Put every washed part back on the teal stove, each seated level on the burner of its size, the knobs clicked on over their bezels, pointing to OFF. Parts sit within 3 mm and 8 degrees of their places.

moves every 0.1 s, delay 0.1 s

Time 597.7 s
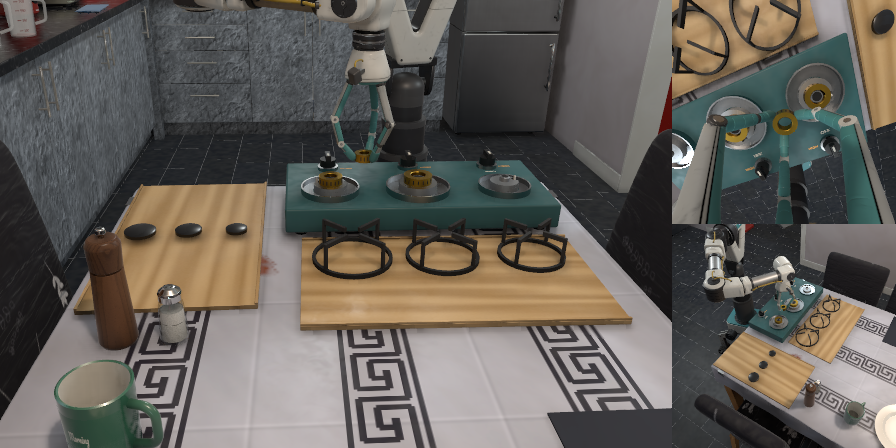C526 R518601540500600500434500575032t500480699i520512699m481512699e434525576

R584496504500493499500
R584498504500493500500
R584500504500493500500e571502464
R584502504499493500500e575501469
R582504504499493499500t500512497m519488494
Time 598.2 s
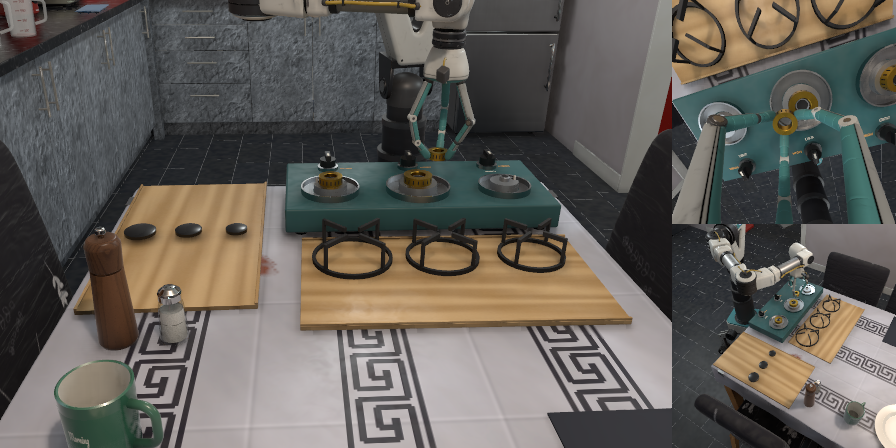C526 R554600542499600501427499568032t500480699i520512699m481512699e464526556

R578507504499494499500
R566510504499495499500
R549513504499496499500
R530512503
R514507502
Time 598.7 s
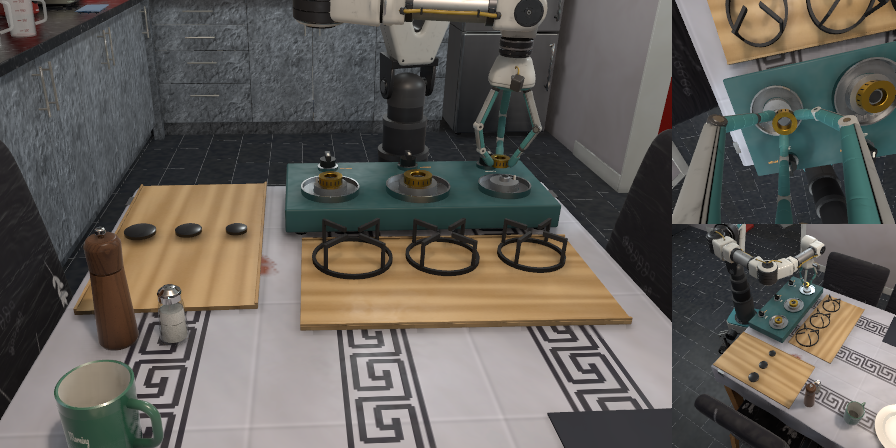C526 R583605543499600500421499562032t500479699i520512699m481511700e494528548

hold
R501499501
hold
hold
R500502501
R500506501
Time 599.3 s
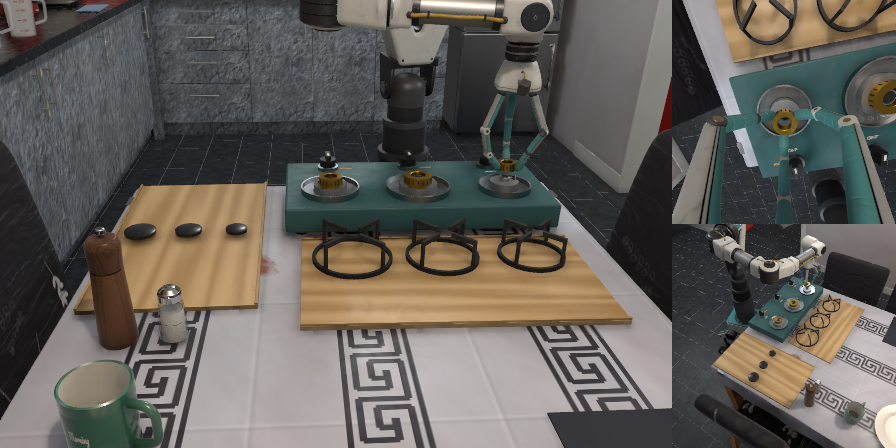C526 R585606543500600500421500561032t500479699i520512699m481511700e497529548

R501510501
R501513500
R501513501
R501511501
R501506501
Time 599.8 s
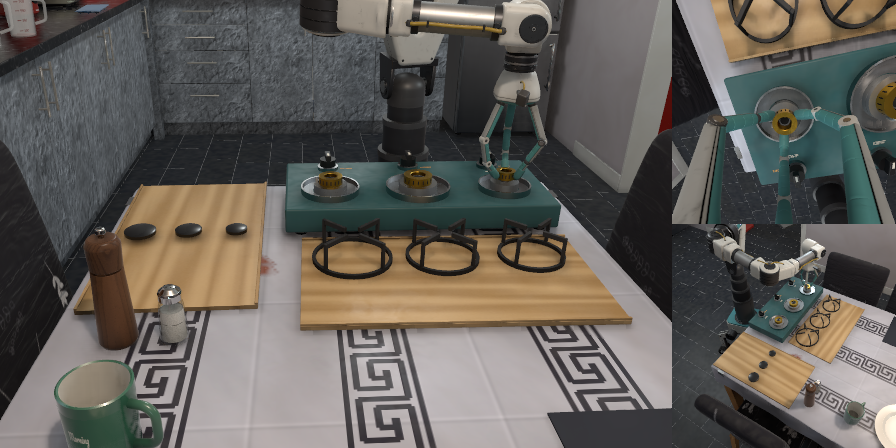C526 R585611543500600500421500561032t500479699i520512699m481511700e497532548

hold
hold
R500500501500500501500t500510497i486492495m514492495
R500501501t500503499i495497499m505497499
R500500501t500499500i501500500m499500500
R500498501t500499500i501501500m499501500
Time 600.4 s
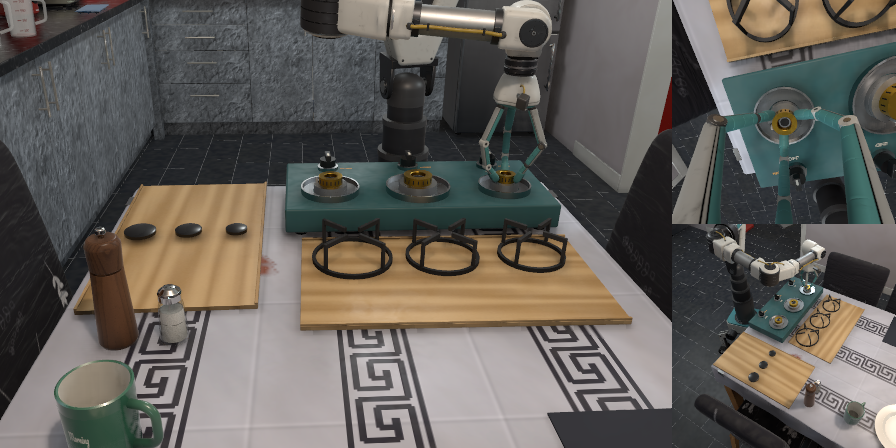C526 R585612543500600500421500561032t500478699i520512699m480511700e497532548

R498489501t500499500i502501500m499501500
R493478499500499500500t500498500i502501500m499501500
R478470494t500494500i505503500m495503500
R459468488500498500500t500488500i509505500m490505500
R440475482500498500500t500488500i509505500m490506500
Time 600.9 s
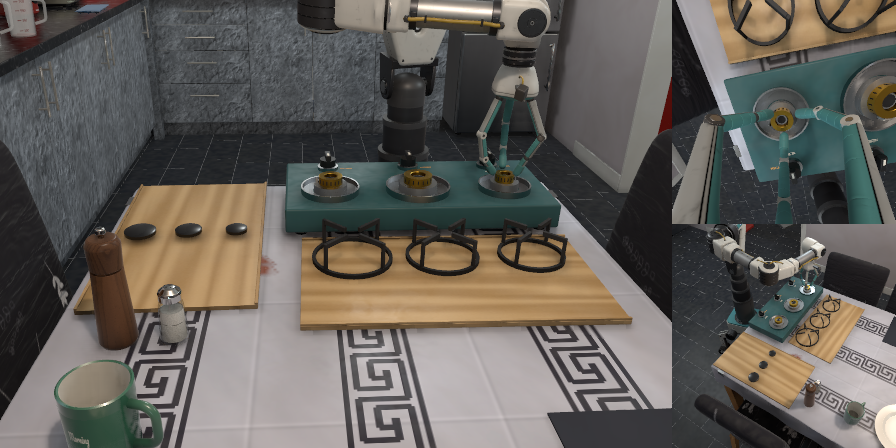C526 R583607542500600500421500561040t500474699i524514699m477513700e494530548

R429481479500498500500
R422489479500498500500e431492520
R420494479500497500500
R420499480500497501500
R420501482500497501500
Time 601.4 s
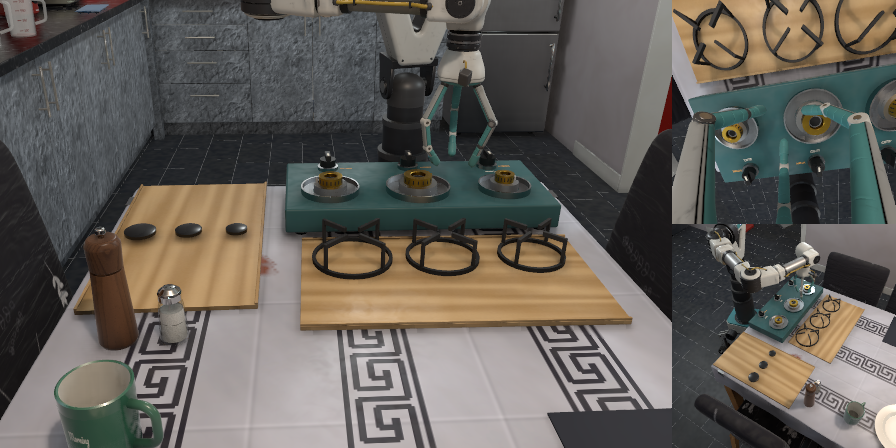C526 R553600533500600500419501558062t500462699i532519699m467519700e466525555

R420504483500497501500
R419505484
R419507485500498501500
R419509486500498501500e453498541
R419510488500497500500
